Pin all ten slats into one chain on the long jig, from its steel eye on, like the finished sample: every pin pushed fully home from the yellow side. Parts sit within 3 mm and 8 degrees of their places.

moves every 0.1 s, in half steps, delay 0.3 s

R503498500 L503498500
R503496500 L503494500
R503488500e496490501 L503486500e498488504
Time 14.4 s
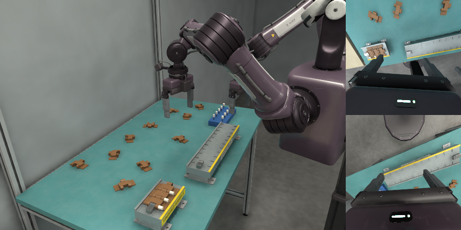C524 R569615524500600500430500429110e641507528 L503596480500600500570500571110e526522408

R503476500e496476501 L504476499e498476504
R504464499e496466501 L504464499e498464504
R504456499e498460501 L504454499e499458506
R503448500e502458499 L503446500e504454507
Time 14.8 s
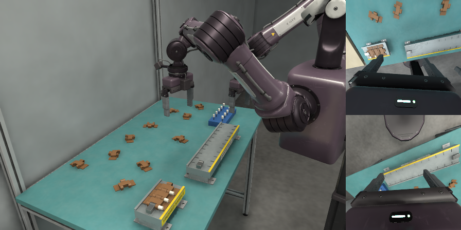C524 R569612524500600500430500429110e641506528 L503594480500600500570500571110e527521408

R503452500e500460500 L503452500e501458507
R503458500e496462501 L503460500e499460506
R503462500e496462501 L503462500e499460506
R503460500e496462501 L504458499e499460506
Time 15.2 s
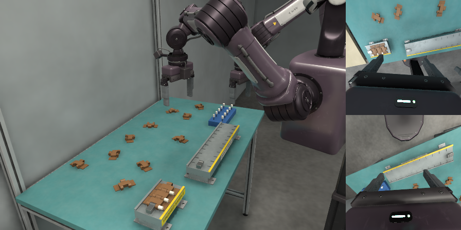C524 R569602524500600500430500429110e642497528 L503584480500600500570500571110e527512408

R504458499e497462500 L504458499e498460504
R504460499e496462501 L504460499e498462504
R504462499e496462501 L504460499e498462507
R503464500e494462502 L503462500e497462505
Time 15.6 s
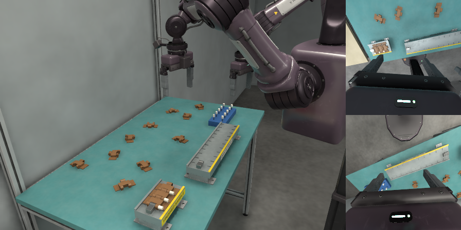C524 R569593524500600500430500429110e642488528 L503575480500600500570500571110e527503408

R503460500e496462501 L503460500e499460506
R503460500e496462501 L504460502e499460506
R503460500e496462501 L506458501e499460506
R504460499e496462501 L504460499e498460504
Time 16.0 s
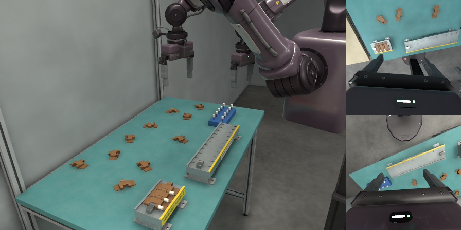C524 R569585524500600500430500429110e642480528 L503566480500600500570500571110e527494408

R504460499e496462501 L504460499e498460504
R503462500e496462501 L503462500e497462505
R503468500e491464502 L503466500e494464505
R503478500e488470505 L503478500e493472504
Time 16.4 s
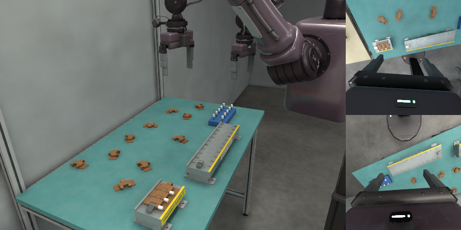C524 R569576524500600500430500429110e642471528 L503557480500600500570500571110e527485408

Re491486502 L503490500
hold
hold
hold
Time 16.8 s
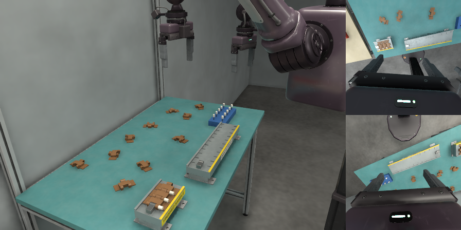C524 R569570524500600500430500429110e641463528 L503552480500600500570500571110e526477408

hold
hold
B501499504
B503498511
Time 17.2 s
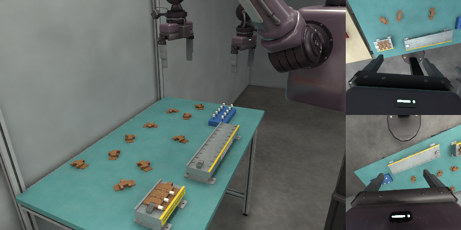C524 R569570524500600500430500429110e641462528 L503552480500600500570500571110e526477408

B504497519
B506496528
B509494536
L504498499 B511493543
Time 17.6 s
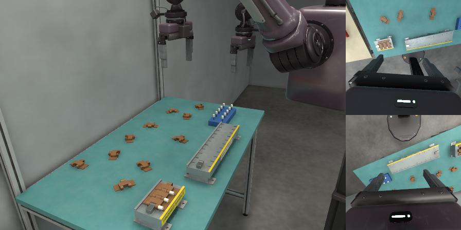C524 R567570523500600500431500427110e639462529 L502551478500600500568500573110e527477407

B512492550
B513491556
B514491562
B516490567
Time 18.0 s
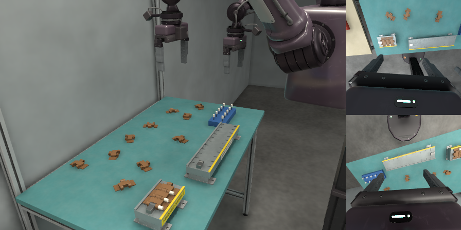C524 R557570520500600500441500420110e630462534 L498552467500600500559500581110e531477401

B517489571
B518489574
B519489577
B519488579
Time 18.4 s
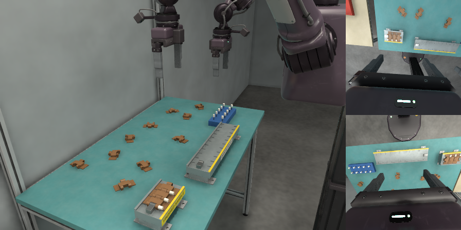C524 R543570513500600500458500409110e612462540 L496552449500600500542500591110e541477391

B519488580
B519488580
B519488579
B518489577
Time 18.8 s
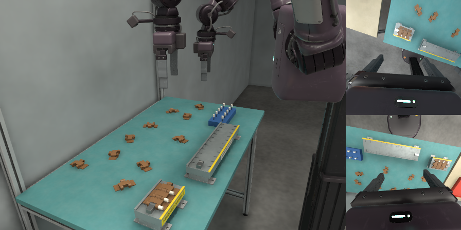C524 R527570500500600500481500402110e589462543 L497552427500600500519500598110e554477381

B518489574
B517489570
B516490566
B514491561
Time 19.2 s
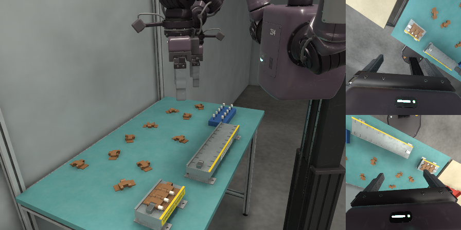C524 R517570486500600500502500400110e564462540 L503552408500600500497500600110e571477375

B513491555
B511492548
B510494541
B508495534
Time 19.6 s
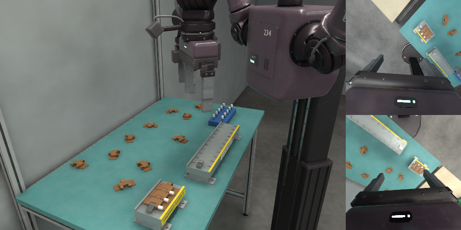C524 R510570470500600500523500403110e545462534 L512552391500600500477500597110e586477373

B506496527
B504497519
B502498510
hold
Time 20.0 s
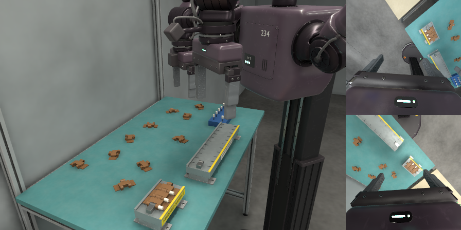C524 R507570459500600500537500407110e533462527 L520552381500600500463500593110e595477373

hold
hold
hold
hold
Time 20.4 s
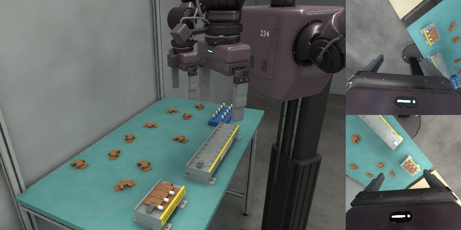C524 R507570457500600500539500408110e530462525 L522552379500600500461500592110e598477373

R500500503500504500460
R498498504500510500460e481508502
R491498505500522500460e462516511
R484502508500538500500e448526512
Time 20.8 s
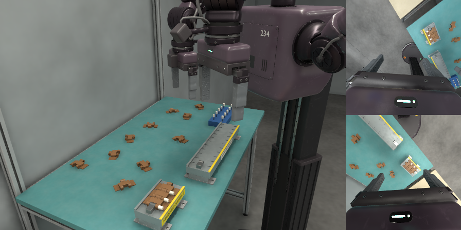C524 R507570457500600500539500408110e530462525 L522552379500600500461500592110e598477374

R476516509500556500460e432538509
R471532509500568500467e421550505
R466556510500572500500e427552493
R466578510500574500500
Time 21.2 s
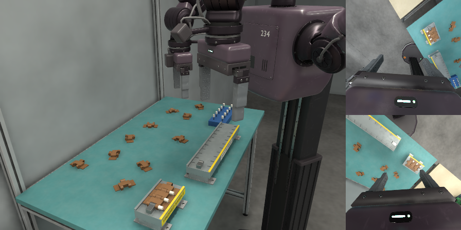C524 R504571458500600500516500401083e523466527 L522552379500600500461500592110e598477374

R469586510500576503500
R471586509500576503500
R469586510498576501500e439576488
R468586511500576500500e441582494
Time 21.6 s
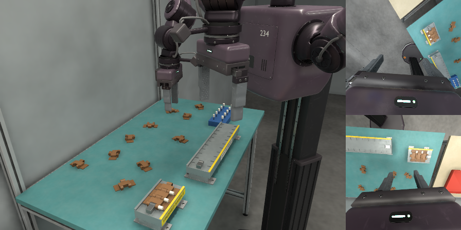C524 R497582459501600500468501405057e508477527 L522552379500600500461500592110e598477374

R466588510500576500500e447590495
R466588510498576501500e455588498
R469586510498576501500e466578497
R469586510498576501500
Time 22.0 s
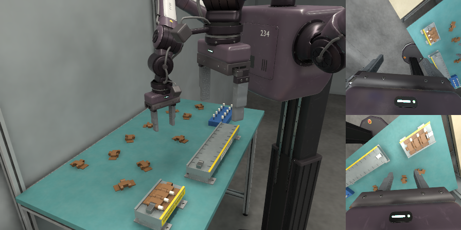C524 R489605461501600501416501446057e495492524 L522552379500600500461500592110e598477373

R469586510500576500500
R468586508500576500500
R468588508500576503500
R468586508500574503500
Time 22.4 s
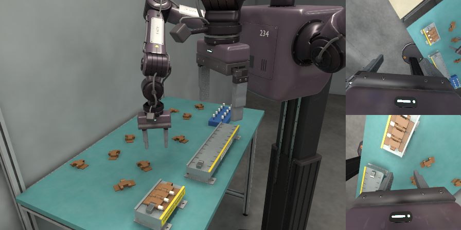C524 R481625463501600500400501503057e487510524 L522552379500600500461500592110e598477373

R468586508500574500500
R468580508498576501500
R468562508498576501500
R468542508498576501500
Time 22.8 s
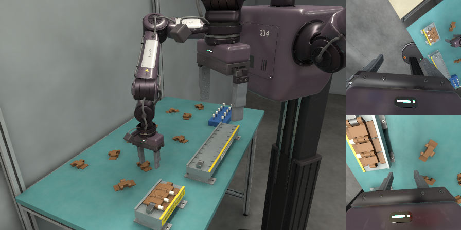C524 R473645464501600501419500558057e484527523 L522552379500600500461500592110e598477373

R468520508498576501500e503530497
R468504508500574500500e503522497
R467498507500574500500e504522502
R469500510500576500500
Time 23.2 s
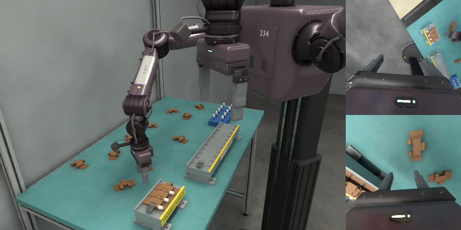C524 R467657466501600500458500591057e484541522 L522552379500600500461500592110e598477373

R468498508500576500500
R466498510501576502500
R468498511501576502500e504514489
R471498509500574500500e504510486
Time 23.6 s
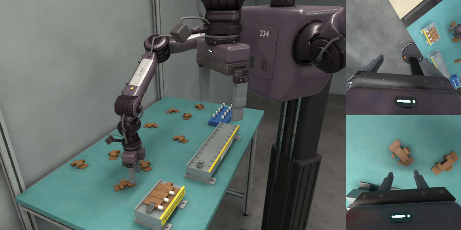C524 R458658467501600500523500597057e485546524 L522552379500600500461500592110e598477373

R472498507500568500500
R477498506500560500500
R483498504500542500500
R491498505500526500500
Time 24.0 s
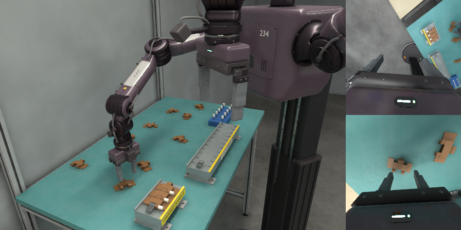C524 R452658469500600500568500573057e486549523 L522551379500600500461500592110e598477373

R497498503
R500498503498502501500
hold
R503498503500500500500
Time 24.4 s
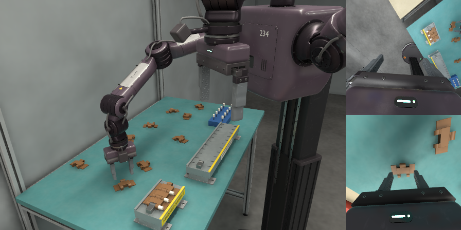C524 R447658470501600500589500545057e486552522 L522552379500600500461500592110e598477373

hold
hold
hold
hold
R504496502
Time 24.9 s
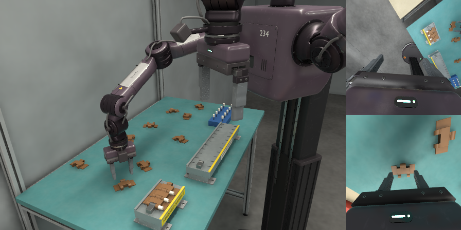C524 R447658470500600500589500545057e486552522 L522551379500600500461500592110e598477373

hold
hold
R503498503
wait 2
R504504502
R504510502
R503522500
